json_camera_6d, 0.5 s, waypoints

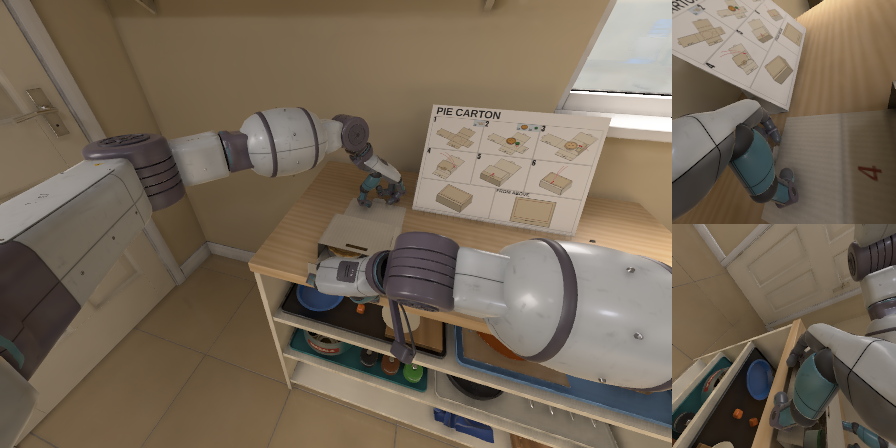R 22 139 543, 13 39 91, -95 -22 23, 32, tips 24 22 136, 24 94 137, 8 55 93. L 134 -60 796, -6 77 63, -96 12 -24, 31, tips 23 -22 136, 24 -93 137, 8 -55 93. Base. Head 25 38. Camera 452, 0 -78 -62
{"right": {"position": [0.022, 0.139, 0.543], "rotation": [-0.288, 0.896, -0.337, -0.949, -0.219, 0.228], "gripper": 0.032, "thumb": [0.024, 0.022, 0.136], "index": [0.024, 0.094, 0.137], "middle": [0.008, 0.055, 0.093]}, "left": {"position": [0.134, -0.060, 0.796], "rotation": [0.262, 0.624, -0.736, -0.963, 0.123, -0.238], "gripper": 0.031, "thumb": [0.023, -0.022, 0.136], "index": [0.024, -0.093, 0.137], "middle": [0.008, -0.055, 0.093]}, "base": [0.000, 0.000, 0.000], "head": [0.436, 0.671]}

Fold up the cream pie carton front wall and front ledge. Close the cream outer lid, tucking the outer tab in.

{"right": {"position": [0.017, 0.135, 0.549], "rotation": [-0.302, 0.893, -0.334, -0.943, -0.228, 0.243], "gripper": 0.031, "thumb": [0.023, 0.022, 0.136], "index": [0.024, 0.093, 0.138], "middle": [0.009, 0.054, 0.093]}, "left": {"position": [0.133, -0.059, 0.797], "rotation": [0.245, 0.627, -0.740, -0.968, 0.113, -0.225], "gripper": 0.030, "thumb": [0.024, -0.023, 0.135], "index": [0.024, -0.094, 0.138], "middle": [0.008, -0.054, 0.094]}, "base": [0.000, 0.000, 0.000], "head": [0.433, 0.671]}
